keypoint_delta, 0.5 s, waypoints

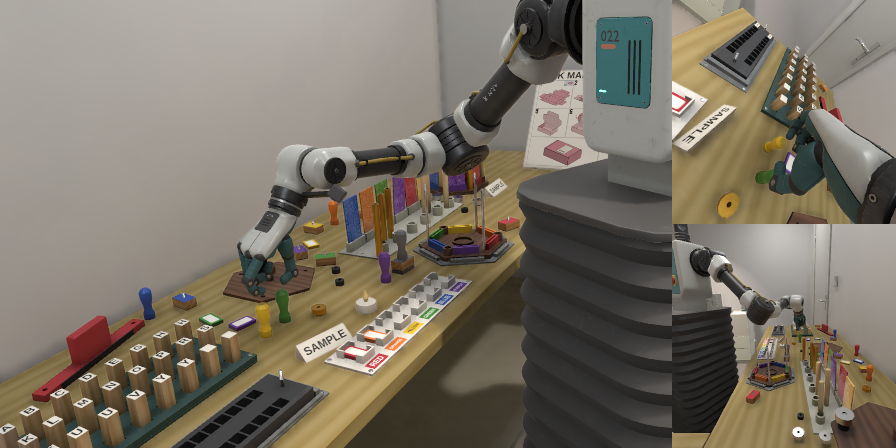R -157 471 1080, -5 100 4, -68 0 -73, 23, tips 17 20 106, 17 73 107, 6 43 74, -10 40 66, -21 40 59. Base. Camera 546, -3 32 95, 99 10 0

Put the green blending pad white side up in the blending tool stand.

R376518556508501485509501497t500500500i500500500m500500499r500500500l499500499 B500500500
